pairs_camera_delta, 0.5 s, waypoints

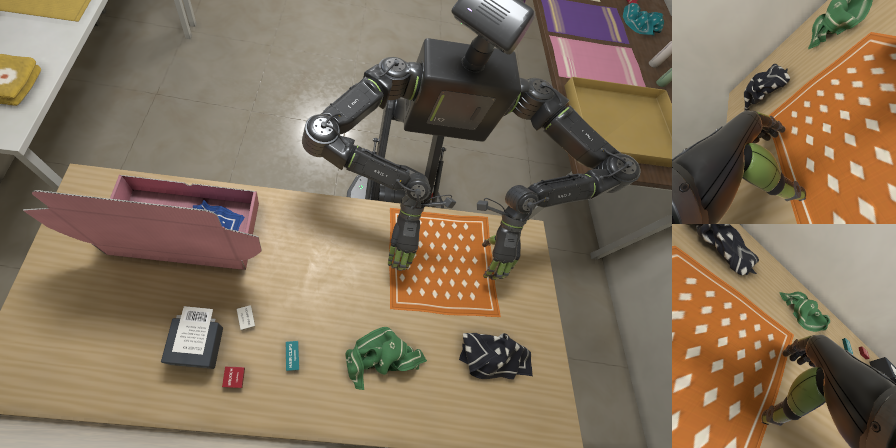R 203 82 1122, -11 45 89, -8 89 -46, 88, tips 15 -5 124, 21 98 126, 4 98 125, -12 99 122, -27 99 105. L 466 110 1140, -10 44 89, 9 -89 45, 88, tips 14 5 125, 21 -98 126, 4 -98 126, -13 -99 121, -27 -97 106. Base. Camera 1082, 10 -42 -90

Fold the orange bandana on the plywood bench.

R: position x=+1 y=+21 z=+36 rotation rx=-0.2 ry=-0.1 rz=+0.5 thumb thumb_x=+0 thumb_y=+0 thumb_z=+0 index index_x=+0 index_y=+0 index_z=+0 middle middle_x=+0 middle_y=+0 middle_z=+0 ring ring_x=+0 ring_y=+0 ring_z=+0 little little_x=+0 little_y=+0 little_z=+0 | L: position x=+6 y=+18 z=+35 rotation rx=+0.2 ry=+0.4 rz=-0.2 grip=-1 thumb thumb_x=+0 thumb_y=+0 thumb_z=+0 index index_x=+0 index_y=+0 index_z=+0 middle middle_x=+0 middle_y=+0 middle_z=+0 ring ring_x=+0 ring_y=+0 ring_z=+0 little little_x=+0 little_y=-2 little_z=+0 | base forward=+0 left=+0 turn_left=+0.0
